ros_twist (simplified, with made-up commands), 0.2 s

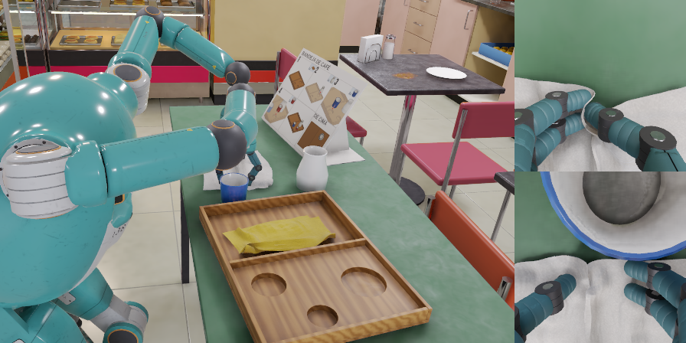R 369 255 819, 0 1 -100, -98 -21 0, 42, tips 0 -30 145, 12 29 147, -12 29 147. L 346 446 817, 0 0 -100, 99 14 0, 0, tips 0 -5 142, 12 -16 145, -12 -19 146. Base. Camera 436 -910 1466, -1 88 -47, 100 4 6

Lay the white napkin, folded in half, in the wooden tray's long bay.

right_twist: {linear: {x: 0.001, y: 0.000, z: -0.017}, angular: {x: 0.00, y: 0.00, z: 0.00}}
right_gripper: {position: 0.043}
right_thumb: {thumb_x: 0.000, thumb_y: 0.000, thumb_z: 0.000}
right_index: {index_x: 0.000, index_y: 0.000, index_z: 0.000}
right_middle: {middle_x: 0.000, middle_y: 0.000, middle_z: 0.000}
left_twist: {linear: {x: 0.000, y: 0.000, z: 0.000}, angular: {x: 0.00, y: 0.00, z: 0.00}}
left_gripper: {position: 0.000}
left_thumb: {thumb_x: 0.000, thumb_y: 0.000, thumb_z: 0.000}
left_index: {index_x: 0.000, index_y: 0.000, index_z: 0.000}
left_middle: {middle_x: 0.000, middle_y: 0.000, middle_z: 0.000}
cmd_vel: {linear: {x: 0.000, y: 0.000}, angular: {z: 0.00}}
